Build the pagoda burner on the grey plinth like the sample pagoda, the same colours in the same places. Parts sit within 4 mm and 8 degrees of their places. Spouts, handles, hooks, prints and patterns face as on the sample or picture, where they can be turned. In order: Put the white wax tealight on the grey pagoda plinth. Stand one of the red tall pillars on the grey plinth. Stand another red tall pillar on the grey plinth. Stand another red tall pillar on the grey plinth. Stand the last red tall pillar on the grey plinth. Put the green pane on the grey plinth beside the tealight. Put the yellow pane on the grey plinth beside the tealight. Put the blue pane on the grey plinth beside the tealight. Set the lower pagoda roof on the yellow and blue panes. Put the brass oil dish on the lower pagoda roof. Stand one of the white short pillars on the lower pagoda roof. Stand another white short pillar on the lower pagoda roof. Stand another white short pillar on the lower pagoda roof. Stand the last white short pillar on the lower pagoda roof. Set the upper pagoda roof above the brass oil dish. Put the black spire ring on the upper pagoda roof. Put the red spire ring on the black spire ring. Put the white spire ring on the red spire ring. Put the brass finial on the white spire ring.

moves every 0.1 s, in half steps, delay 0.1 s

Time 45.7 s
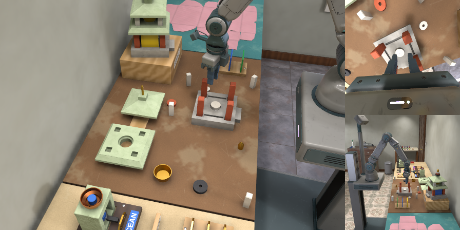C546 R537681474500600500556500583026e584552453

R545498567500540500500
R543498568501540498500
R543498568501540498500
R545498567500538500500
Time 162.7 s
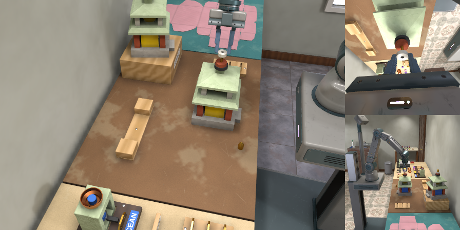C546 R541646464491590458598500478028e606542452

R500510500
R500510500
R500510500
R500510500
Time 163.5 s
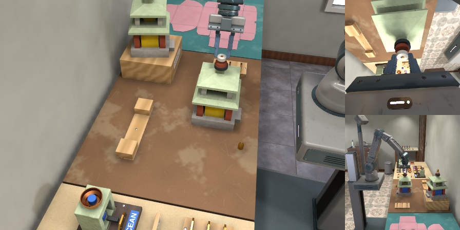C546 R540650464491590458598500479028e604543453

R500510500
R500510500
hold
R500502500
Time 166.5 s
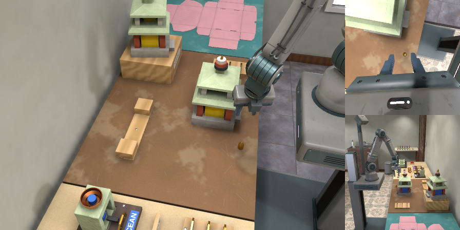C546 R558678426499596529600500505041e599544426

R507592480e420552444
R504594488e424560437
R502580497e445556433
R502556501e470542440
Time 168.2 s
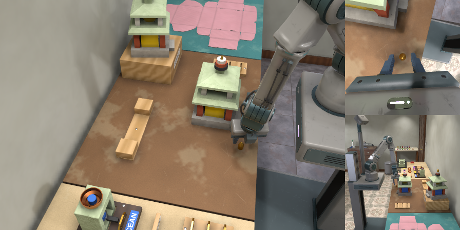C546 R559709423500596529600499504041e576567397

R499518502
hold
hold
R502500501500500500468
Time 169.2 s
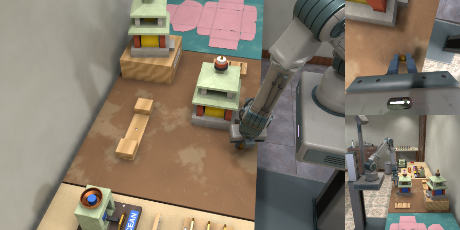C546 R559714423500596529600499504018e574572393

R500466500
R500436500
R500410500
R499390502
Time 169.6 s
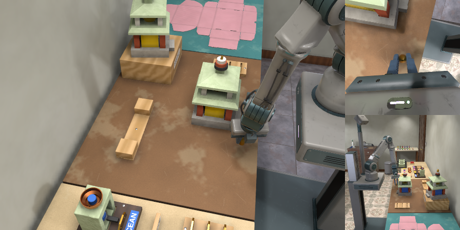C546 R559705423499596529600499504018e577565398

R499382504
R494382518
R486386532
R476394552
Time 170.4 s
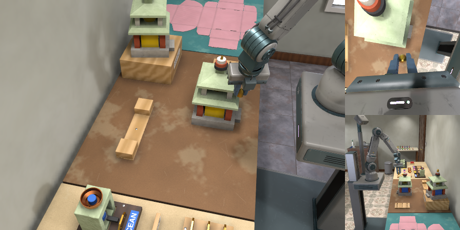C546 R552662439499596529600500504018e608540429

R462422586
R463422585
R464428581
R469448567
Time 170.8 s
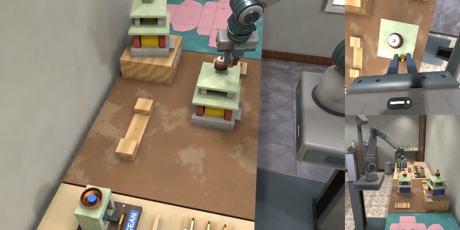C546 R545646456499596529600499504018e615538435

R476472552
R484500531
R493520515
R499520504
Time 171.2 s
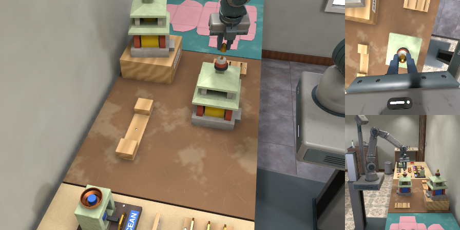C546 R540642466499595530600499504018e614539437

hold
hold
R501500498
R500504497
R498508499
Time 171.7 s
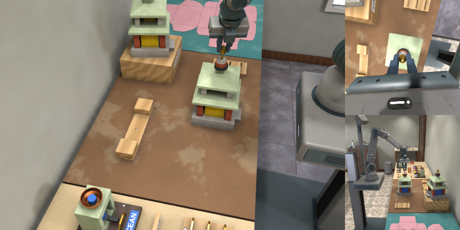C546 R541644466499595530600499504018e613539437

R500512500
R500512500
R500512500
R500512500
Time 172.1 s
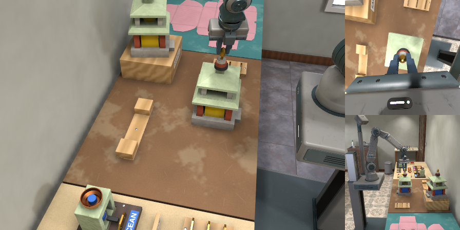C546 R541646466499595530600499504018e611539436

R500512500
R502510501
R500510500
R500510500
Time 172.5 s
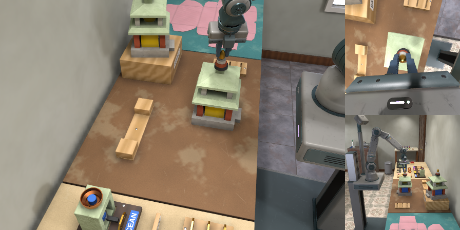C546 R540649466499595530600499504018e610540436

R500508500
hold
hold
R500500500500500500516
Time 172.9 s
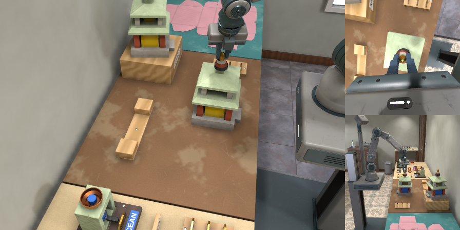C546 R540650466499595530600500504018e609540436

hold
hold
hold
R500492500
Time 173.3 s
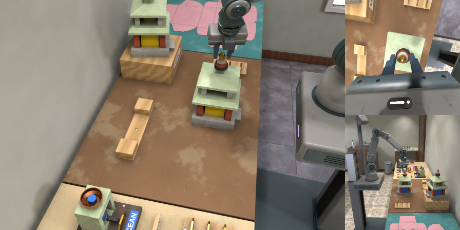C546 R540650466499595530600500504034e609540436

R500480500
R501460498500500500536
R500442493
R502442471
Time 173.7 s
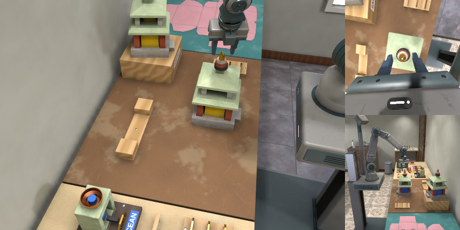C546 R541645466499595530600499504064e611539436

R502460438
R504476412
R504484400
R504488412
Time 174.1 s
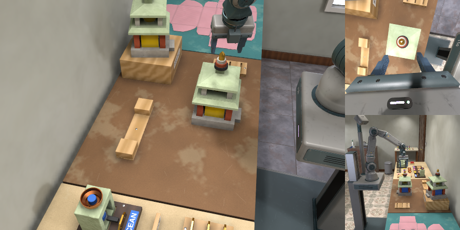C546 R541637453499595530600500504070e617538436

R503492437
R501496466
R501498486
hold
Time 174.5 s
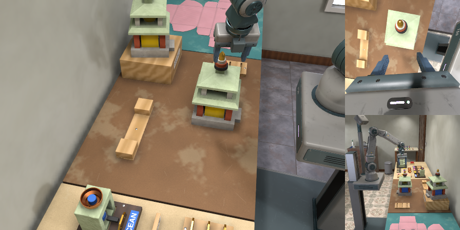C546 R541635441499595530600500504070e618538434

hold
hold
hold
hold
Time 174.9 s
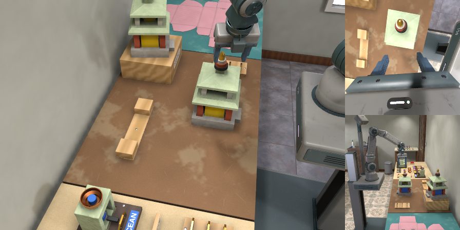C546 R541635441499595530600500504070e618538434

hold
hold
hold
hold
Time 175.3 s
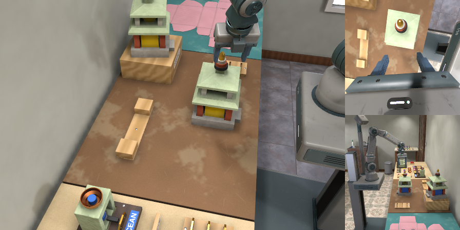C546 R541635441499595530600500504070e618538434

done
